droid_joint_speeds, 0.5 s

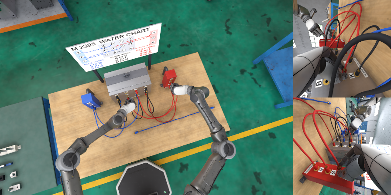R joints 44 69 -32 79 113 -50 -106, 768 -466 181, 75 0 -66, 0 100 0, 2, tips 16 38 134, 23 63 136, 7 49 67, -11 47 60. L joints 90 24 -111 76 1 -17 51, 769 -131 122, 75 -1 -66, 1 100 0, 3, tips 16 -37 134, 17 -63 136, 7 -49 67, -11 -47 60. Torso joints 730. Base. Camera 459 -161 1350, 23 -8 -97, -30 -95 1

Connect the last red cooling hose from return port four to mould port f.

[0.05, -0.04, -0.02, -0.10, 0.02, -0.04, -0.05, 1.00, 0.004, 0.000, 0.000, -0.001, 0.007, 0.004, 0.000, 0.000, 0.000, 0.000, 0.000, 0.000, -0.01, -0.03, 0.00, -0.07, 0.02, 0.03, -0.01, 1.00, 0.000, 0.000, 0.000, 0.000, 0.000, 0.000, 0.000, 0.000, 0.000, 0.000, 0.000, 0.000, 0.000, 0.000, 0.000, 0.000]
